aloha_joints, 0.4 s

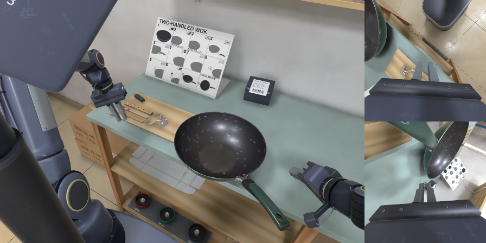R joints 84 23 67 118 27 30 -44, 458 -256 174, 57 59 -57, -10 74 66, 7. L joints 21 20 -6 97 4 61 3, 426 349 128, 5 -35 -94, -53 78 -32, 14. Torso joints 526. Base. Camera -65 -205 746, 64 38 -67, 52 -86 0
[0.372, 0.344, -0.111, 1.686, 0.075, 1.071, 0.051, 0.13, 1.471, 0.402, 1.167, 2.058, 0.463, 0.519, -0.764, 0.06, 0.526, 0.000, 0.000, 0.000]

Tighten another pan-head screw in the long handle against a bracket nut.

[0.196, 0.455, -0.086, 1.639, 0.209, 1.236, 0.534, 0.13, 1.503, 0.556, 1.162, 2.067, 0.666, 0.529, -0.615, 0.04, 0.526, 0.000, 0.000, 0.000]
